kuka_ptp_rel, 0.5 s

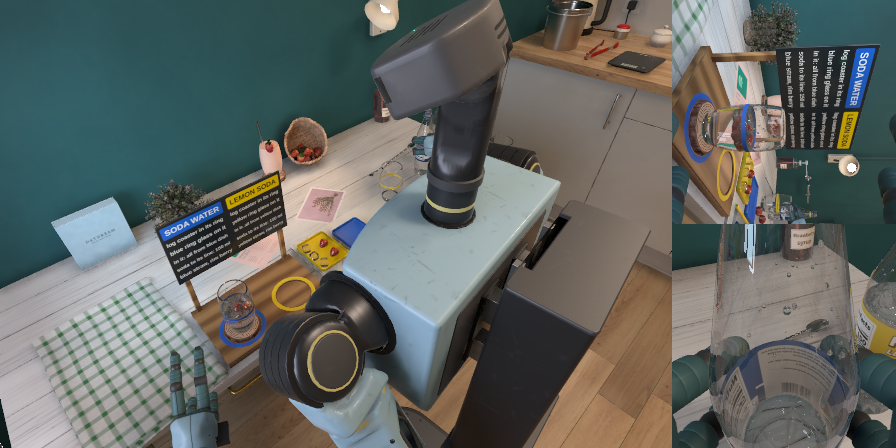R joints -8 44 26 77 -141 23 -87, 504 -697 122, 80 -46 -39, -49 -87 1, 37, tips 19 -26 129, 19 27 130, -19 32 131, -19 -30 131. L joints -42 -10 46 128 109 -72 90, 312 307 166, 86 -51 -7, 3 -8 100, 112, tips 19 66 131, 19 -66 131, -19 -66 131, -19 66 131. Torso joints 709. Base. Camera -126 384 823, 53 -54 -65, -73 -68 -4

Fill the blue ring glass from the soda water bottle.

R: PTP_REL {A1 0.49, A2 -0.02, A3 -1.11, A4 -1.62, A5 0.56, A6 -1.48, A7 -0.55}
R: GRIP(22.4)
L: PTP_REL {A1 -0.02, A2 -0.06, A3 -0.11, A4 0.15, A5 -0.15, A6 0.09, A7 0.05}
